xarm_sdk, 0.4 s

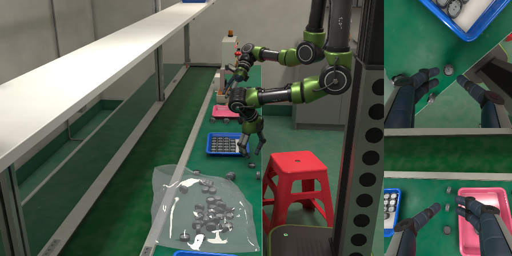R 468 -352 152, 52 7 -85, 14 -99 0, 26, tips 0 -22 145, 12 21 147, -12 21 147. L 329 137 61, 1 3 -100, -78 -63 -3, 32, tips 0 25 145, 12 -24 147, -12 -24 146. Base. Camera 305 1668 749, 16 -92 -36, -99 -16 -2
right.set_servo_cartesian([467.8, -352.3, 152.0, -179.9, -31.7, 8.0])
right.set_gripper_position(174)
right.move_thumb(0.0, -22.1, 145.2)
right.move_index(11.5, 20.8, 146.6)
right.move_middle(-11.5, 20.8, 146.6)
left.set_servo_cartesian([328.5, 137.1, 61.2, -178.5, 1.0, -51.3])
left.set_gripper_position(216)
left.move_thumb(0.0, 25.0, 145.0)
left.move_index(11.5, -24.1, 147.0)
left.move_middle(-11.5, -24.1, 146.3)
base.move(0.0, 0.0, 0.0)

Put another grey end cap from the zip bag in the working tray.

right.set_servo_cartesian([468.3, -352.4, 151.8, -179.9, -31.6, 8.0])
right.set_gripper_position(178)
right.move_thumb(0.0, -22.4, 145.3)
right.move_index(11.5, 20.5, 146.2)
right.move_middle(-11.5, 20.5, 146.2)
left.set_servo_cartesian([325.8, 137.4, 39.8, -178.6, 1.0, -51.2])
left.set_gripper_position(217)
left.move_thumb(0.0, 25.4, 145.2)
left.move_index(11.5, -24.4, 147.2)
left.move_middle(-11.5, -24.0, 146.4)
